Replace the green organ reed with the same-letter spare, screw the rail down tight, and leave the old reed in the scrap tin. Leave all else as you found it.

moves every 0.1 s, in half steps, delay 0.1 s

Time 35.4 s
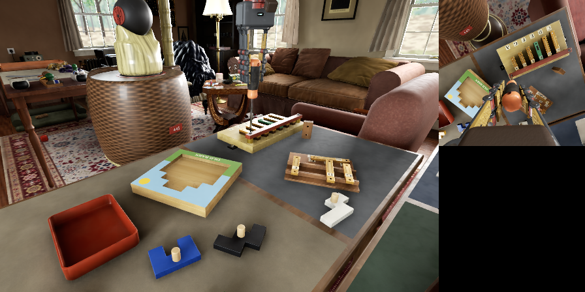C525 R521525426499600500590500544035e454388467

R496490501499476499500
R499488501500542500500
R500490500501592499500
R500498500501620499500
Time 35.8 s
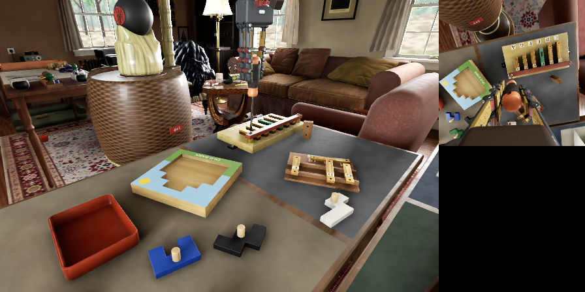C525 R521524427500600500590500544035e453387468

R503500497500626500500
R502500496500624500500
R502500496501624499500
R499500496501624499500
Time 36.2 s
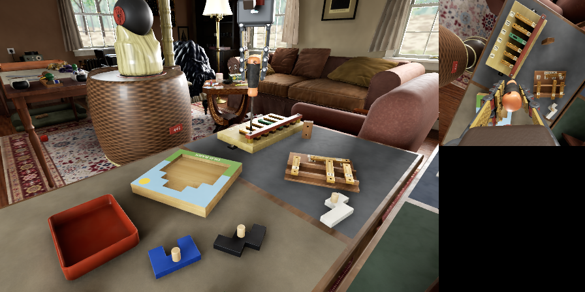C525 R522524426500600500591500459035e453387468

R497500494500626500500
R497500494500626500500
R497500494501624499500
R497500494501624499500
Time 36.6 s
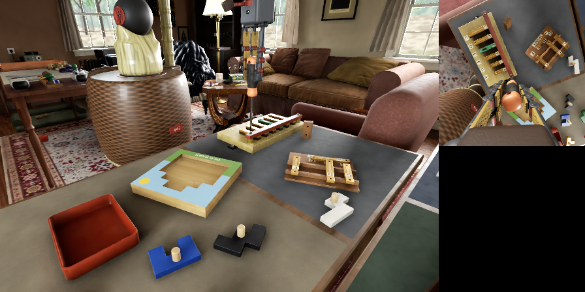C525 R522524425500600500524500403035e454387468

R495498494501626499500
R493498495500626500500
R492500497501624499500
R492500500501624499500
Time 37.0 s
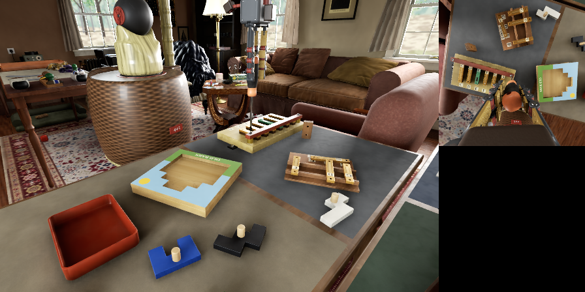C525 R521523424500600500440500420035e453387467

R492500500501624499500
R493500501501626501500
R491500503503626500500
R493502504501624499500
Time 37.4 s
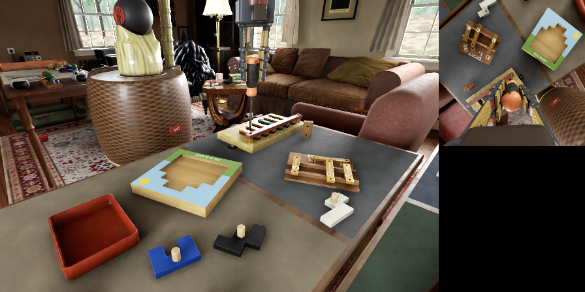C525 R520524424499600500400499497035e453387467

R493502504501624499500
R493504504500626500500
R496506504500618500500
R497512503500574500500
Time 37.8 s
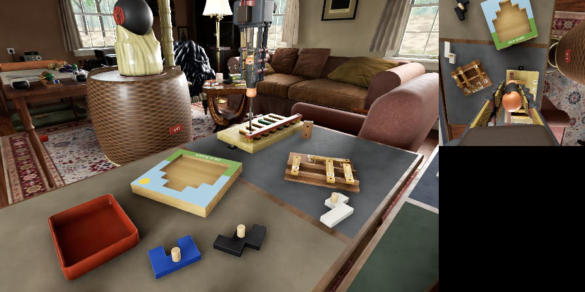C525 R519524425500600500435500576035e452387468

R499516501501522499500
R497514497500456500500
R497512494499404501500
R499512496497378500500
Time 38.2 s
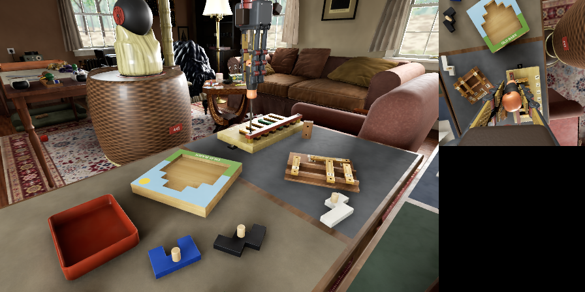C525 R520525425500600500435500576035e453387467

R499512496497374500500
R500512497497374500500
R500512497497372500500
R500512497497372500500
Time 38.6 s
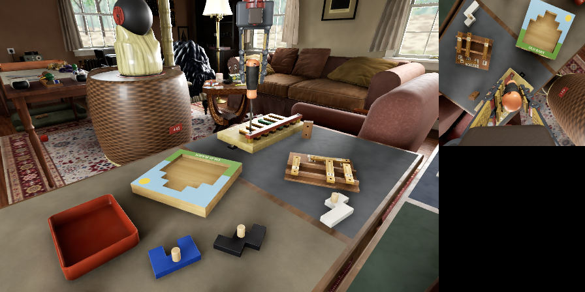C525 R520525424500600501400500498035e454388466

R501512499497372500500
R500512500497374500500
R500512503496372498500
R500512503497372497500
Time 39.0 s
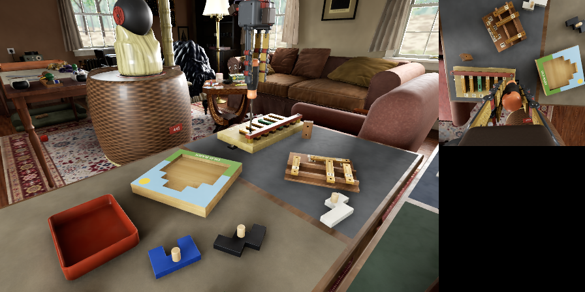C525 R522525424499600501439500421035e455388466

R500512503497372500500
R498512504497372500500
R497512506497372497500
R494512505497374497500
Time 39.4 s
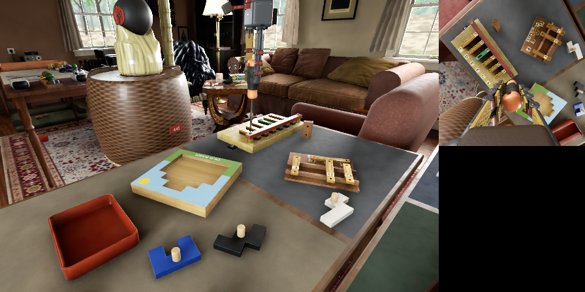C525 R522525425499600501524501403035e456388466

R494512505499374499500
R494512505499372499500
R493512504499372499500
R491512503499372499500
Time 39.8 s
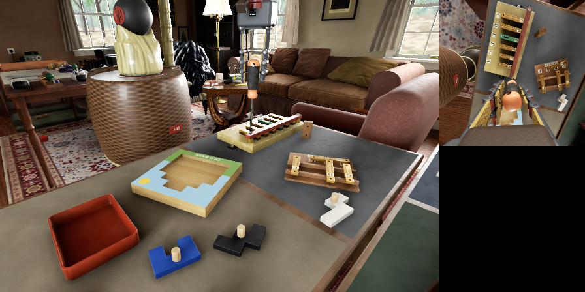C525 R522525426499600501591501458035e455388467

R491512503499372499500
R490512501499372499500
R490512501499382499500
R492512500499422499500
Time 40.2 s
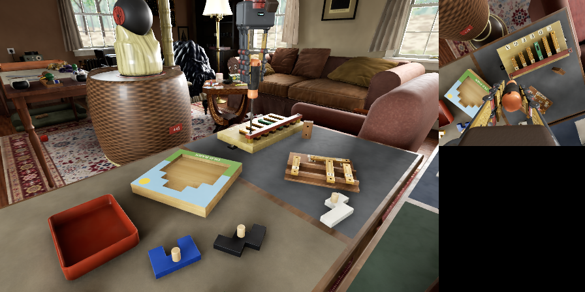C525 R521525426499600500590501544035e455387467

R493512501
hold
hold
R496500501
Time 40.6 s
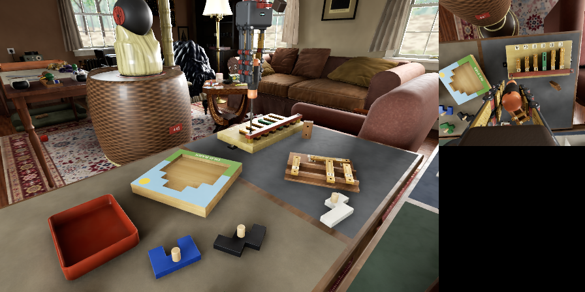C525 R521525426499600500577500563035e454387467

R496490501499506499500
R497486500501548499500
R500488500501594499500
R501496499501620499500
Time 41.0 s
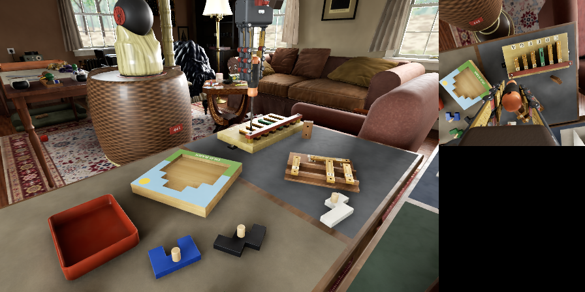C525 R521523426500600500590500544035e453387468

R503500497500624500500
R503500497500624500500
R502500496500624500500
R499500496501626499500
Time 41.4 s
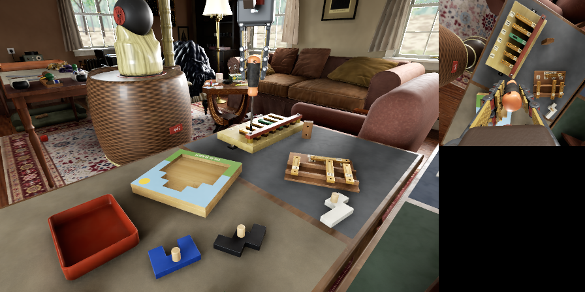C525 R522523426500600500591500459035e453387468

R497500494501626499500
R497500494501626499500
R497500494501624499500
R496500496501624499500
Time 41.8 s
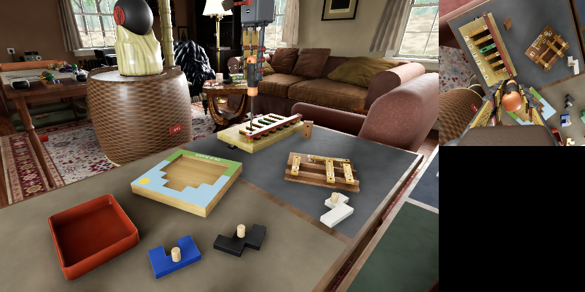C525 R522523425500600500524500403035e454387468

R493500495501624501500
R492500497501626501500
R492500497501626499500
R493500498501624499500
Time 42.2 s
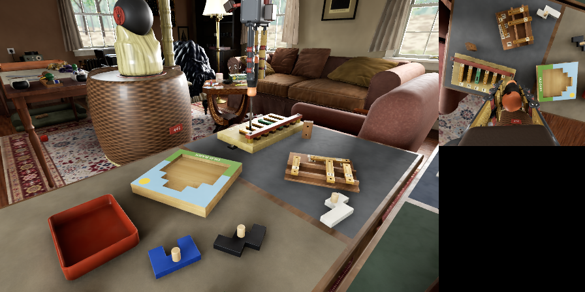C525 R521523424499600500440500420035e454387467

R492500500501624499500
R492500500500624500500
R491500503500626500500
R493502504501626499500
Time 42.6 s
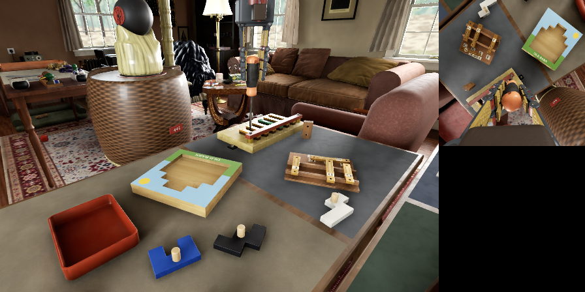C525 R520523424500600500400500497035e453387467

R493504504501626499500
R494504503501624499500
R496506504500616500500
R497512503500576500500
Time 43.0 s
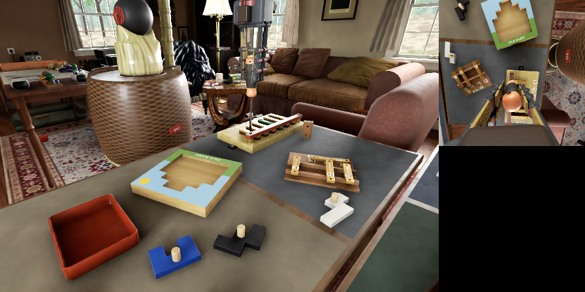C525 R519524425500600500435500576035e453386468

R497516503500522500500
R497512497500456500500
R497510494500404500500
R499510496499378501500
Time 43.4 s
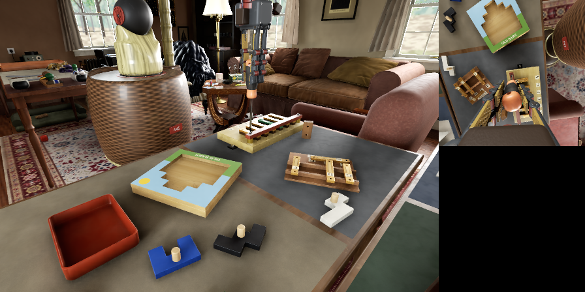C525 R520525425500600500436500577035e453387467

R499510496497368500500
R500510497497364500500
R500510497499360501490
R501510499499360501490
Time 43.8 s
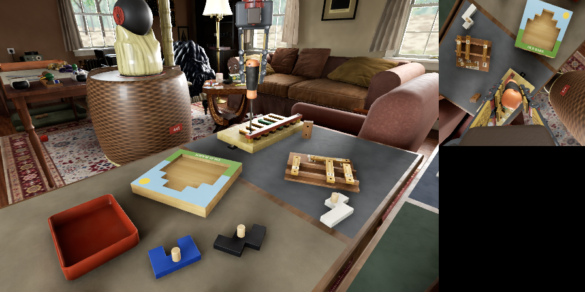C525 R520525424500600500400500503035e454387467

R501510501499362501490
R500508503499362501500
R498508504499366501490
R498508504499366501490
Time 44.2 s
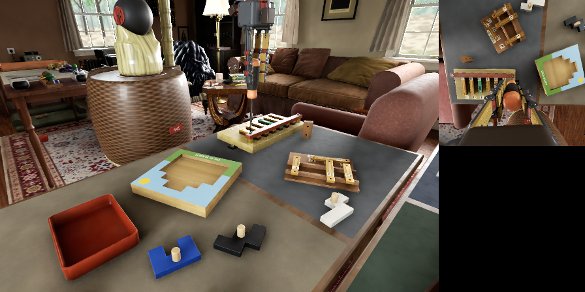C525 R522525424500600500437500423032e455387466

R498508504499366501490
R497508506499364501490
R495508507499360501490
R494508505497358500490
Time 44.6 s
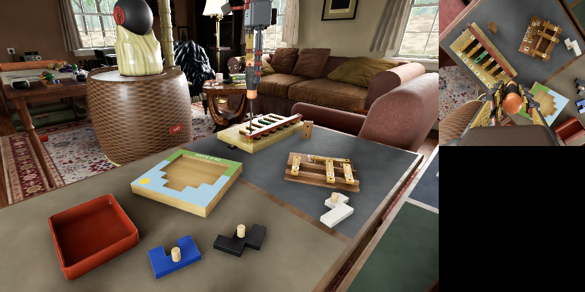C525 R522525425500600500518500402036e455387466

R494508505497360500490
R493508504497362500490
R491508505499364501500
R490508504499368501490
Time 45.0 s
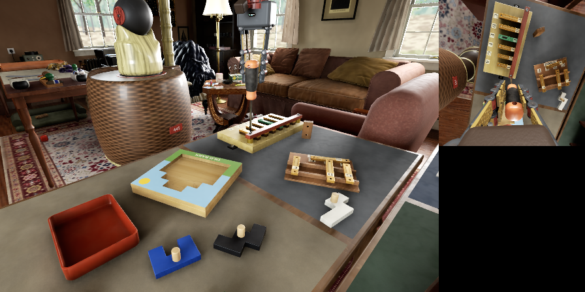C525 R522526426500600500590500456025e455387467

R491504503497376500476
R493500501499420499500
R496500501500468500500
R497500500500494500500
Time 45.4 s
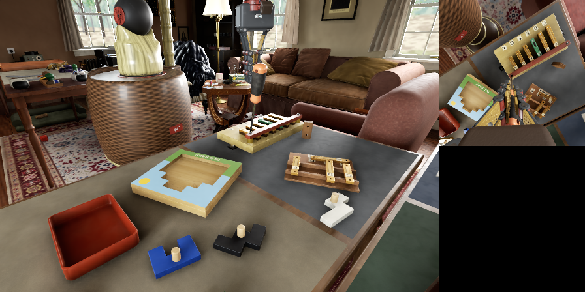C525 R521526426500600500597500524002e454387467

hold
hold
R497490500
R497478500
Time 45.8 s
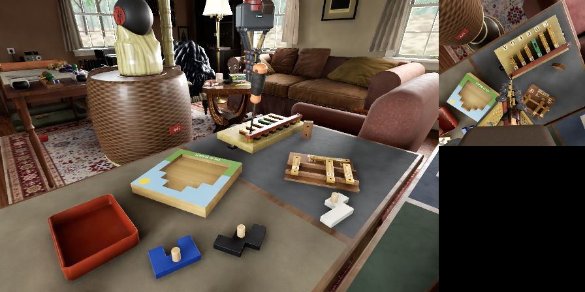C525 R521526426500600500597500525000e454387467

R497458500
R496446501
R497434500
R497434497501502501540
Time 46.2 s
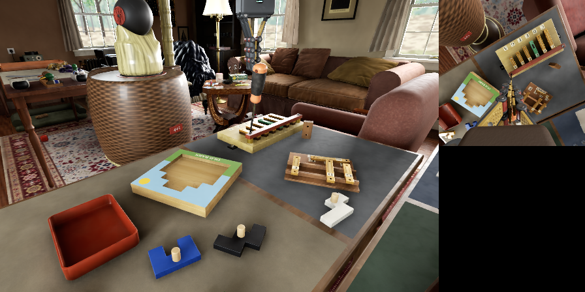C525 R521517427500600500597500525000e450385470

R499442490503512503540
R502456482507524505540
R505476470511542509540
R509490459515556510540
